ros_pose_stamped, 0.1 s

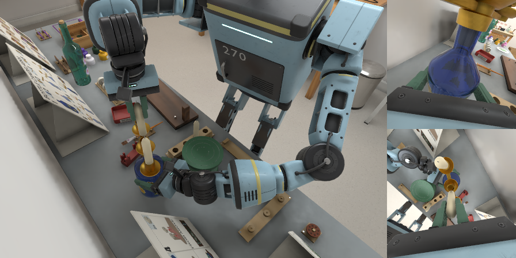R 551 -66 331, -1 1 -100, 81 -59 -1, 19. L 561 -60 90, 13 -93 -35, -99 -14 1, 89. Base. Camera 831 309 776, -54 -40 -74, -61 79 2
right_pose: {position: {x: 0.5511, y: -0.0660, z: 0.3314}, orientation: {x: -0.890, y: -0.455, z: 0.002, w: 0.006}}
right_gripper: {position: 0.0194}
left_pose: {position: {x: 0.5610, y: -0.0599, z: 0.0905}, orientation: {x: 0.621, y: -0.536, z: 0.430, w: 0.377}}
left_gripper: {position: 0.0886}
base: {forward: 0.0000, left: 0.0000, turn_left: 0.000}

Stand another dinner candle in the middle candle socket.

right_pose: {position: {x: 0.5530, y: -0.0636, z: 0.3303}, orientation: {x: -0.890, y: -0.455, z: 0.003, w: 0.006}}
right_gripper: {position: 0.0000}
left_pose: {position: {x: 0.5608, y: -0.0599, z: 0.0908}, orientation: {x: 0.622, y: -0.535, z: 0.429, w: 0.378}}
left_gripper: {position: 0.0786}
base: {forward: 0.0000, left: -0.0001, turn_left: 0.000}
